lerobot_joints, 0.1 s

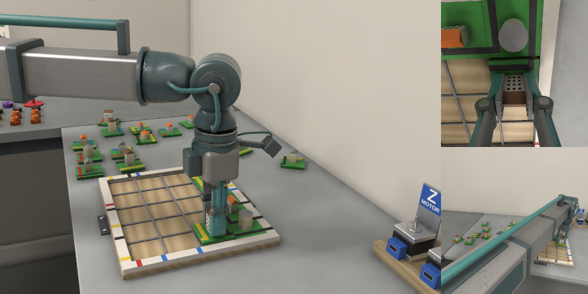R joints 25 89 141 141 0 -89 -25, 724 -311 41, 0 0 -100, 1 -100 0, 20. Torso joints 594. Base. Camera 522 -851 404, 34 86 -38, 93 -35 2
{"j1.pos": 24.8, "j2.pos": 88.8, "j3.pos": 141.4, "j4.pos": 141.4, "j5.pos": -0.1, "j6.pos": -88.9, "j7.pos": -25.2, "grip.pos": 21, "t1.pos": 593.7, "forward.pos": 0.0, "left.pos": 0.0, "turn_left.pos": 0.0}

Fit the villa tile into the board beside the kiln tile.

{"j1.pos": 24.9, "j2.pos": 88.5, "j3.pos": 142.3, "j4.pos": 142.3, "j5.pos": -0.1, "j6.pos": -88.5, "j7.pos": -25.3, "grip.pos": 0, "t1.pos": 593.7, "forward.pos": -0.2, "left.pos": 0.0, "turn_left.pos": 0.0}
